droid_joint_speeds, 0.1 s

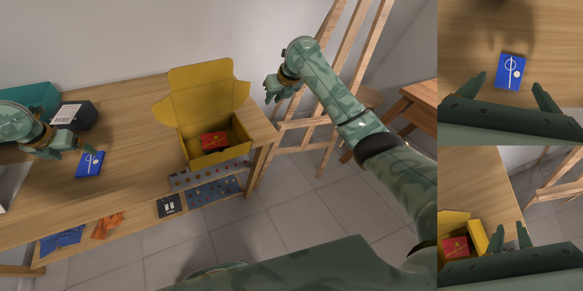R joints 53 35 -28 87 81 -118 62, 603 -326 147, 34 -1 -94, -2 -100 1, 26. L joints 81 57 -87 87 97 -78 51, 561 363 85, 24 -2 -97, -7 -100 0, 98. Torso joints 327. Base. Head -13 53. Camera 143 -17 555, 59 -14 -80, -23 -97 0

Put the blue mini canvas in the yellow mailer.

[0.00, 0.01, 0.00, 0.00, 0.00, 0.00, -0.01, 0.76, -0.07, -0.03, 0.00, -0.05, -0.06, 0.08, -0.03, 0.11, 0.000, 0.000, 0.000, 0.00, 0.00, 0.00]
